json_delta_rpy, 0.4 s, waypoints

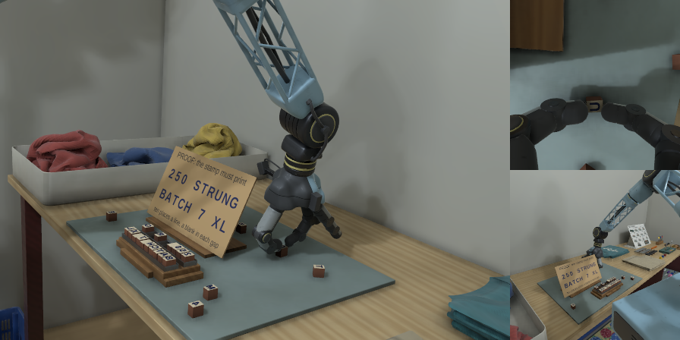R 775 -19 30, 2 22 -97, 96 28 8, 14, tips 0 -20 158, 30 124 157, 0 17 160, -30 125 157. Base. Camera 288 -922 443, 40 88 -25, 92 -39 8

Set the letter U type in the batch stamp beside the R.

{"arm": {"position": {"x": 0.0, "y": -0.1, "z": 0.0}, "grip": 0.00, "thumb": {"thumb_x": 0.0, "thumb_y": 1.9, "thumb_z": -0.3}, "index": {"index_x": 0.0, "index_y": -2.5, "index_z": 2.5}, "middle": {"middle_x": 0.0, "middle_y": -4.3, "middle_z": -1.8}, "ring": {"ring_x": 0.0, "ring_y": -2.0, "ring_z": 2.1}}, "base": {"forward": 0.1, "left": 0.0, "turn_left": 0.0}}
